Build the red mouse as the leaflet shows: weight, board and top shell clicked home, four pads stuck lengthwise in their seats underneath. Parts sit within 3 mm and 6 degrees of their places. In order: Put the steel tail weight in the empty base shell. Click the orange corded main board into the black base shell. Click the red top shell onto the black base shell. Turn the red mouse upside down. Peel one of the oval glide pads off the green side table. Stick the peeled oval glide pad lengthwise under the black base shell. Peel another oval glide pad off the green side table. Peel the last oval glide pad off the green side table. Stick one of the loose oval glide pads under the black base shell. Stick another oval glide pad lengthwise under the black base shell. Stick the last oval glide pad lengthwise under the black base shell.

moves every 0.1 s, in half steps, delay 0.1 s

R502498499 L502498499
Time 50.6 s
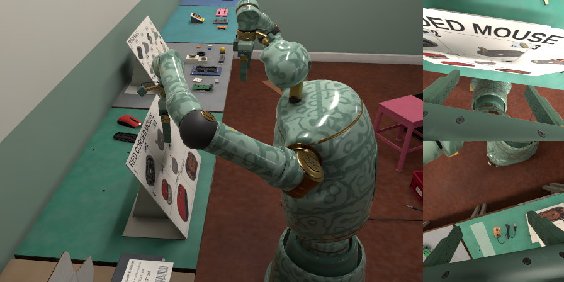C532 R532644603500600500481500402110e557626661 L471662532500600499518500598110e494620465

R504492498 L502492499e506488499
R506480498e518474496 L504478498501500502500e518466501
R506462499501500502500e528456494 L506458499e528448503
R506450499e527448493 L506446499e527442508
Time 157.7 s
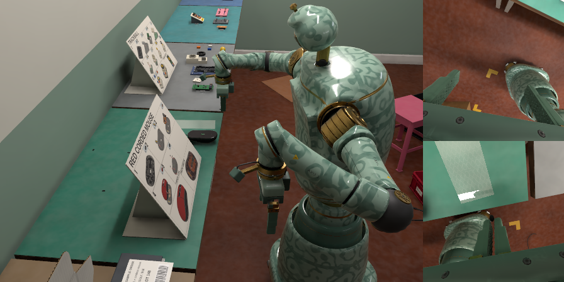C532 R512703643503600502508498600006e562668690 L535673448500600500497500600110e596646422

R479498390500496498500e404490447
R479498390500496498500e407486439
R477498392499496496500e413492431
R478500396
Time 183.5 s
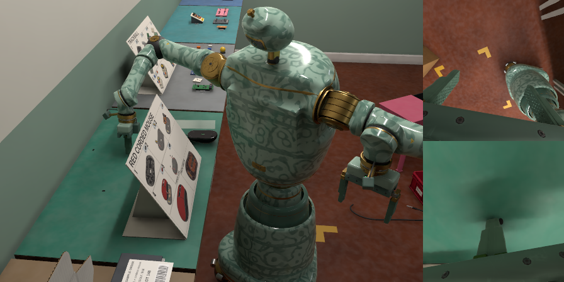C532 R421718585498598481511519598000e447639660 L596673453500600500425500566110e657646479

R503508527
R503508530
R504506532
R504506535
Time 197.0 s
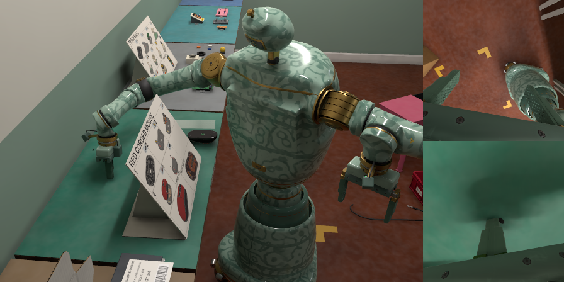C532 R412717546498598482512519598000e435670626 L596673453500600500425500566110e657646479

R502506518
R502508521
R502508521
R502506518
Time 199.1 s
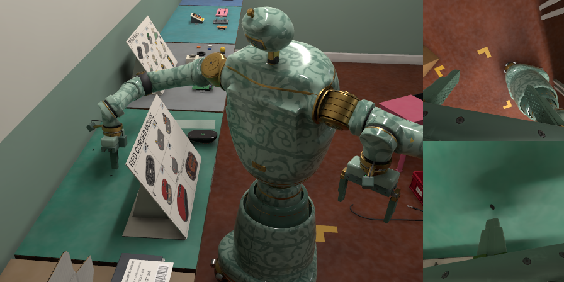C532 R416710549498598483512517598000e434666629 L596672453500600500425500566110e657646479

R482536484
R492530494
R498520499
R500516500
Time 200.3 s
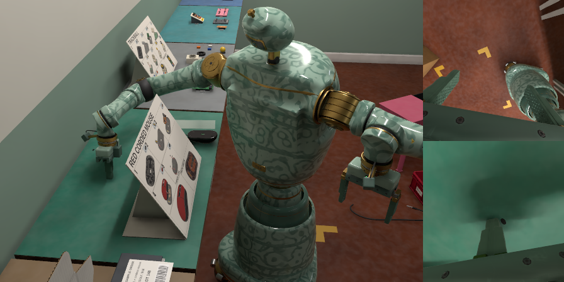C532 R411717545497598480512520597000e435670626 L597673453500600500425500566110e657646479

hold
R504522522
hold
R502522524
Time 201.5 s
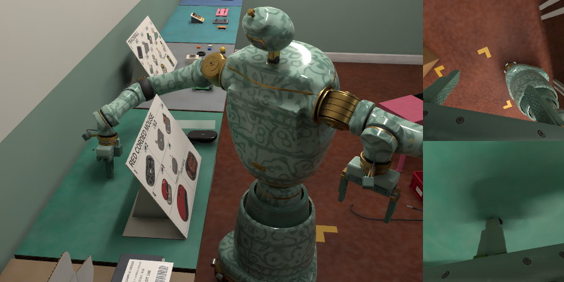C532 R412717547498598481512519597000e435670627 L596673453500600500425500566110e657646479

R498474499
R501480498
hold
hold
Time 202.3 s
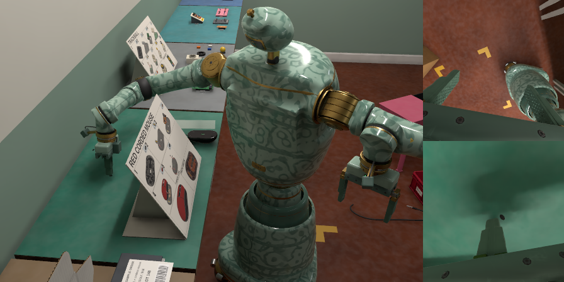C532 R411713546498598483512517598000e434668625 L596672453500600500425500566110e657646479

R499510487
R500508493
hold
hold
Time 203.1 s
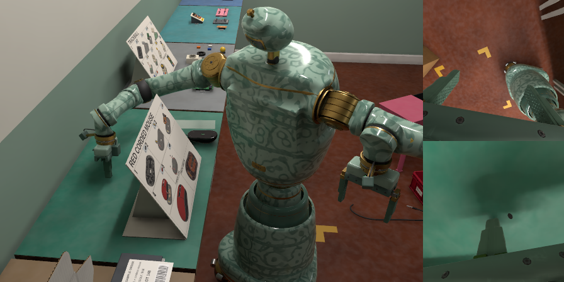C532 R411714543498598483510517598000e434669622 L596673453500600500425500566110e657646479

R500518500
R500510500
hold
hold
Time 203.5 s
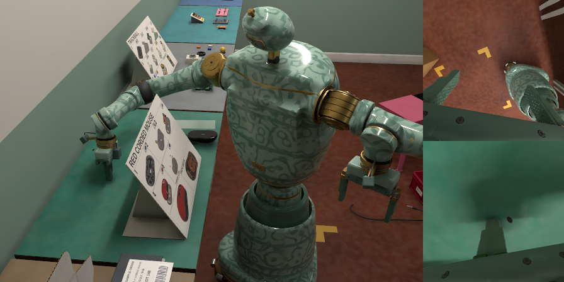C532 R412717543498598483509518598000e435671622 L597672453500600500425500566110e657646479

R500508503
R500506507
R500506510
R502506511
R502506514
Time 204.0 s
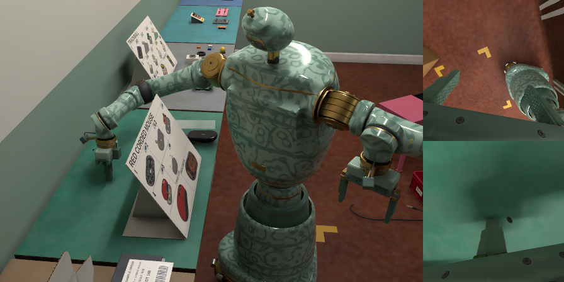C532 R412717543498598482509518598000e435671623 L596673453500600500425500566110e657646479

R502506514
R502506514
R502506514
R501506516
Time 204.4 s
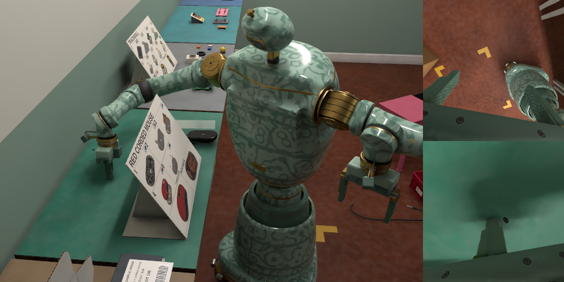C532 R412717544498598482510519598000e435670625 L596673453500600500425500566110e657646479

R501506513
R501506513
R502506514
R501506516
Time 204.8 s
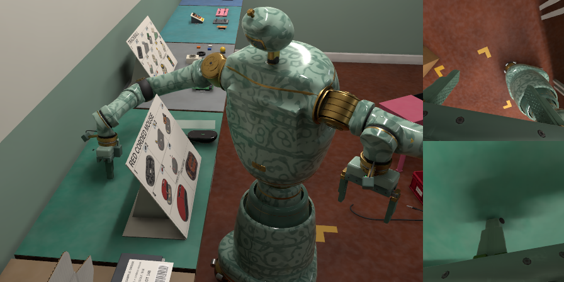C532 R412717546498598482510518598000e435670626 L596673453500600500425500566110e657646479

R502506518
R502506521
R502508518
R501506516
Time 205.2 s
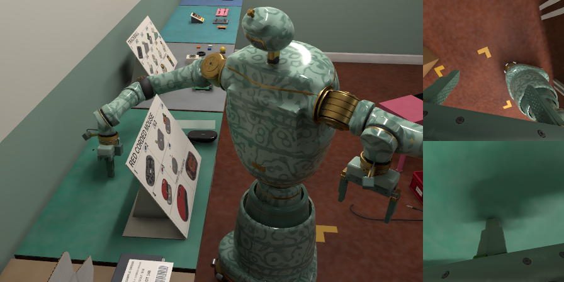C532 R412717548498598482510518598000e435669628 L596673453500600500425500566110e657646479

R502506518
hold
hold
hold
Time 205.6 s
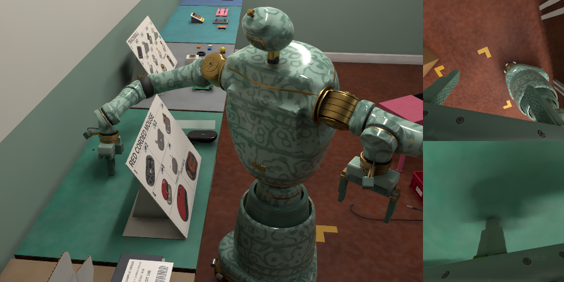C532 R412717550498598482510518598000e435668630 L596673453500600500425500566110e657646479

R504486505
R508468506
R519458501
R528466498
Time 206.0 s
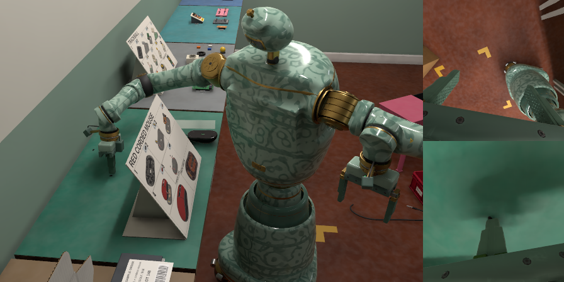C532 R413714551498598482510518598000e435667631 L596673453500600500425500566110e657646479

R520480497
hold
R502500501
hold
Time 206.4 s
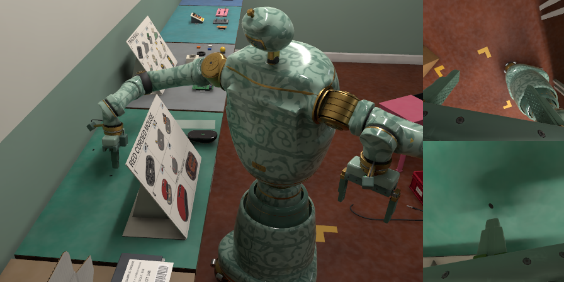C532 R417709551498598483509517598000e435665631 L596673453500600500425500566110e657646479

R500500497
R487504483500502500500
R476510468500504500500
R473516466500506500500
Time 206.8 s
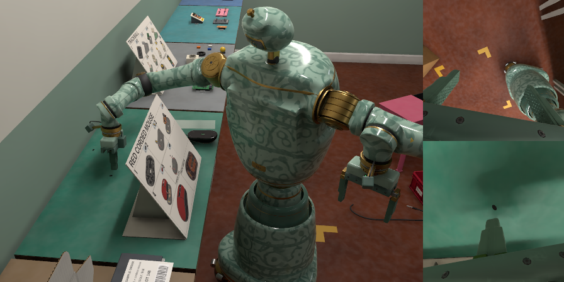C532 R415710548498598483510517598000e434665629 L596672453500600500425500566110e657646479

R477520471
R487514483
R496504495499502502500
hold
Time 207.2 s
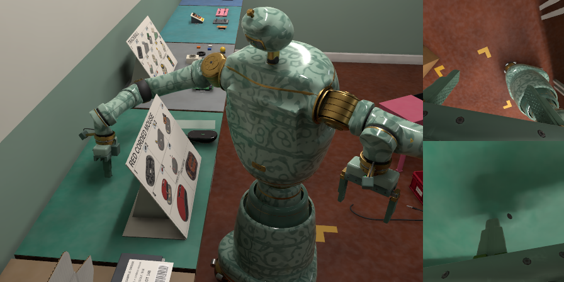C532 R411714543498599483513517598000e434669622 L596673453500600500425500566110e657646479

hold
hold
R500512500500498500500
R503522500500494500500
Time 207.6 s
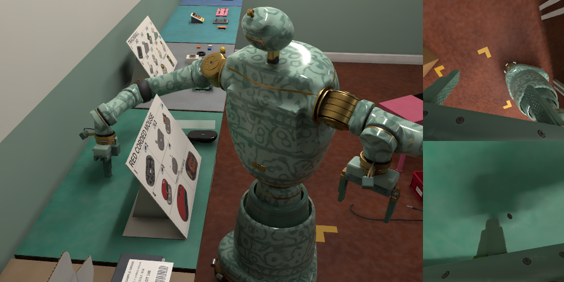C532 R411714543498598483513517598000e434669622 L596673453500600500425500566110e657646479

R503522500
R502518501
hold
hold
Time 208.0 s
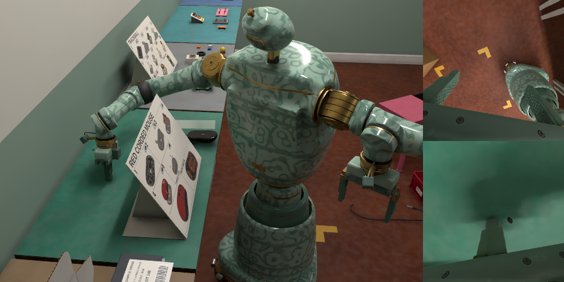C532 R411717543498598482511518598000e435671622 L596672453500600500425500566110e657646479

hold
R500508503
R501508506
R503508510
R503508512
R502508514
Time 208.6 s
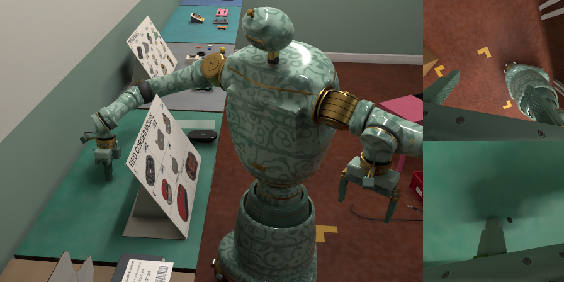C532 R411717543498598482511519598000e435671623 L596673453500600500425500566110e657646479

R503508517
R503508517
R501508516
R501508516
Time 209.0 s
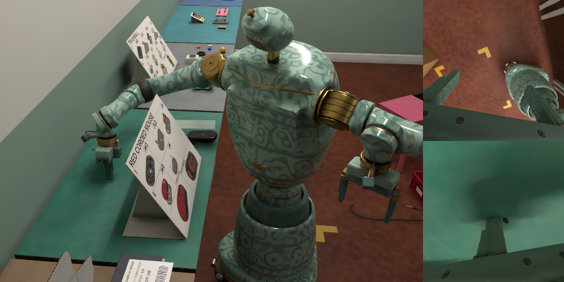C532 R412717544498598481511519598000e435670625 L596673453500600500425500566110e657646479

R503508517
R503508517
R501508516
R501508516
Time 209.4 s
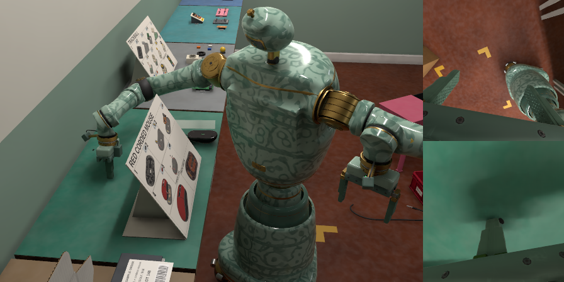C532 R412717546498598481511519598000e435670626 L596673453500600500425500566110e657646479

R502508518
R504508522
R504508522
R503506520
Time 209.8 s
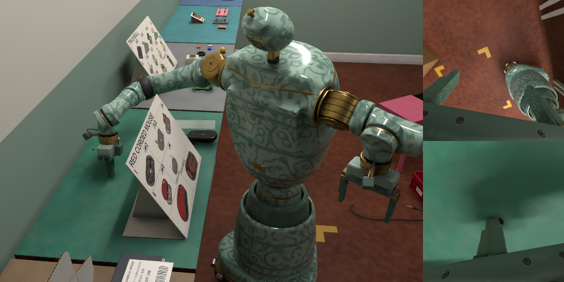C532 R412717548498598481511519598000e435669628 L596673453500600500425500566110e657646479

R502508518
hold
hold
R501506508
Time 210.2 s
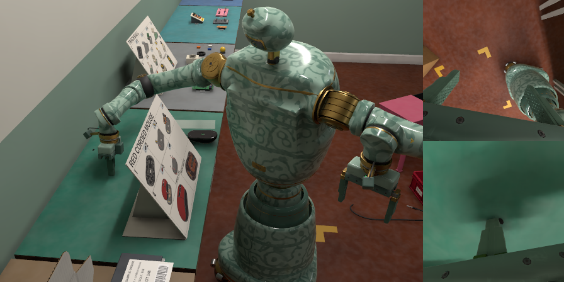C532 R412717550498598481511519598000e436668630 L596673453500600500425500566110e657646479

hold
hold
hold
hold
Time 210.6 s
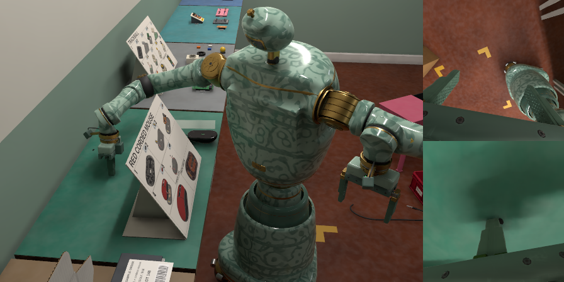C532 R412717550498598481511519598000e436668631 L596673453500600500425500566110e657646479

hold
R502508511503496500500
R502508514
R503508517
R503508520503498500500
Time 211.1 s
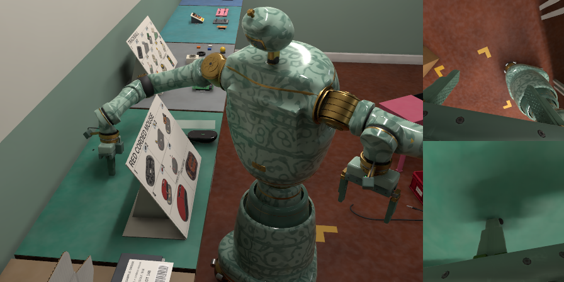C532 R412717551498598481510519598000e436668631 L596673453500600500425500566110e657646479

R504508522
R503508527
R503506530
R504506532
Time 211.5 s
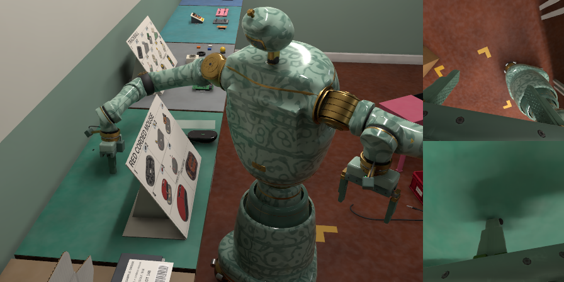C532 R413717554498598481509519598000e436666634 L596673453500600500425500566110e657646479

R504506532
R504506532
R504506535
R504506535
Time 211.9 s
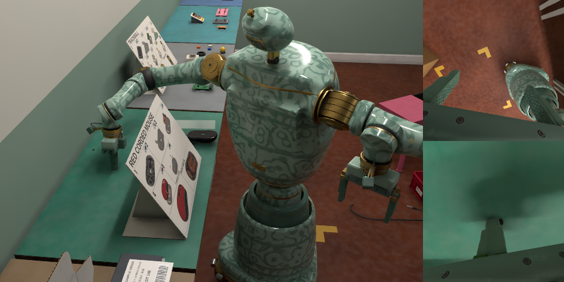C532 R413718559498598481509519598000e437663640 L596673453500600500425500566110e657646479

R505506533
R504506532503498500500
R504506532
R503506534
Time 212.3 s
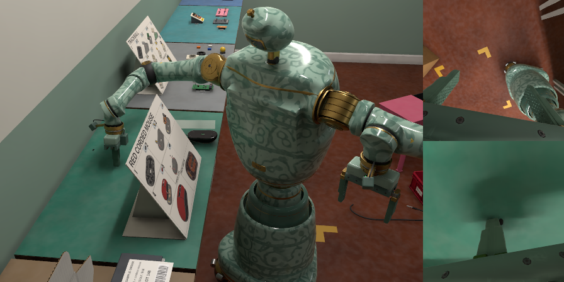C532 R414718565498598481509519598000e439659645 L596673453500600500425500566110e657646479

R504506535
R504506535
R505506534
R505506533
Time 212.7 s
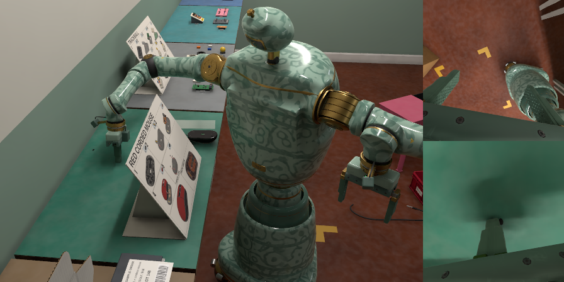C532 R414718571498598481509519598000e440654650 L596673453500600500425500566110e657646479

R505506534
R503506534
R504506535
R504506535
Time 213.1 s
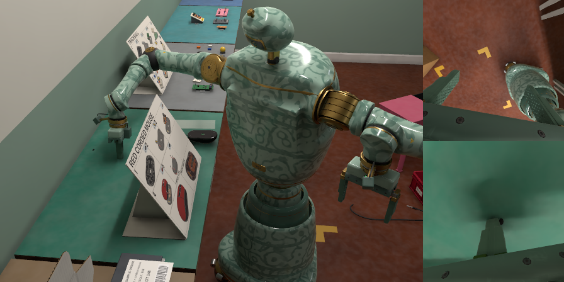C532 R415718577498598481509519598000e442648654 L596673453500600500425500566110e657646479

R505506534
R505504534
R504504532
R503504530
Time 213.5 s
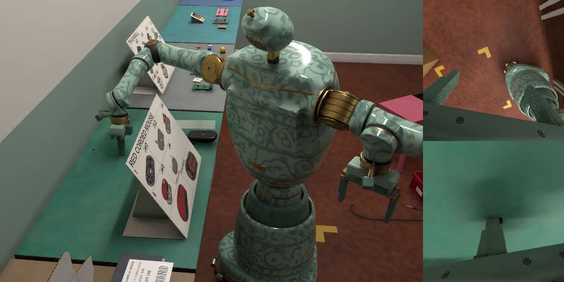C532 R415718583498598481509519598000e444641657 L596673453500600500425500566110e657646479

R504504525503498500500
R502504521
hold
R501504508
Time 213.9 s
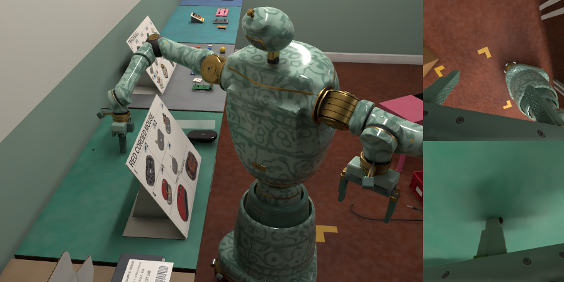C532 R416718587498598482509518598000e446636658 L596673453500600500425500566110e657646479

hold
hold
hold
R501506508503502500500
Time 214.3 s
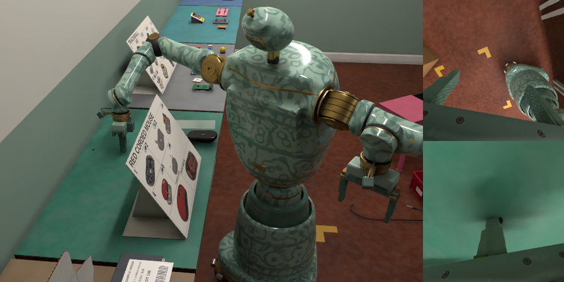C532 R416718588498598482509518598000e446636659 L596673453500600500425500566110e657646479

R502508511
R503508517
R503508520e503482502
R504508525503500500500
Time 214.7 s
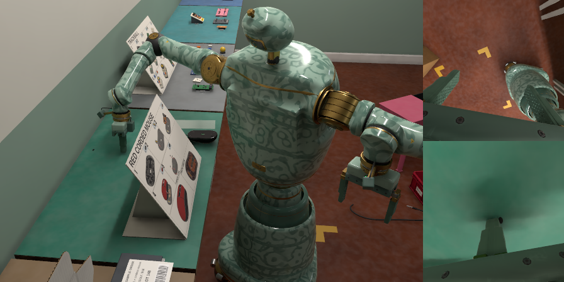C532 R416718588498598482510518598000e446635659 L596673453500600500425500566110e657646479

R505508528
R505508531
R505506534
R505506538
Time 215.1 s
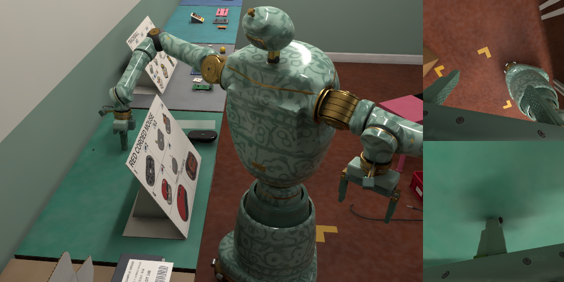C532 R416718592498598482510518598000e448630660 L596673453500600500425500566110e657646480

R503506537
R504506535
R504506535
R504506535
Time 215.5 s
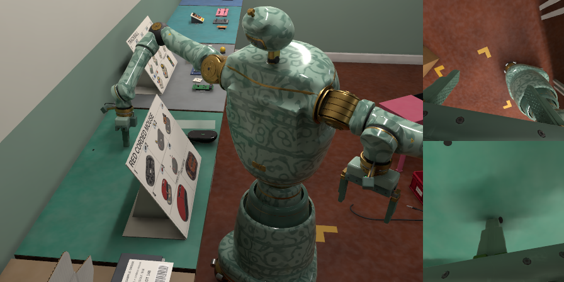C532 R417718598498598482510518598000e450625661 L596673453500600500425500566110e657646479

R504506535
R504506535503502500500
R504506535503508500500
R504506535503512500500
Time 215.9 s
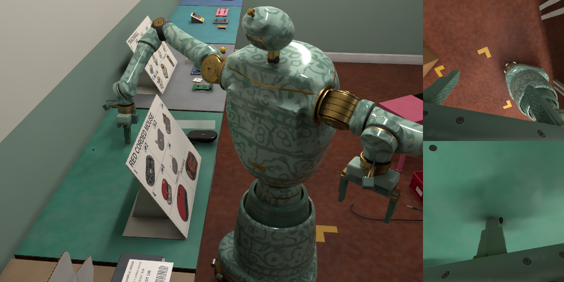C532 R417718604498598481511519598000e453621662 L596673453500600500425500566110e657646480

R504506535503516500500
R504506535503518500500
R505506534503520500500
R507506535503524500500
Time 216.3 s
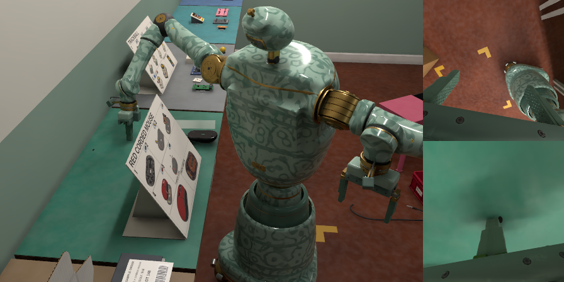C532 R418718610495598482522519596000e455617663 L596673453500600500425500566110e657646479

R508506533503528500500
R510506534504532498500
R511506533504534498500
R511506533503538500500
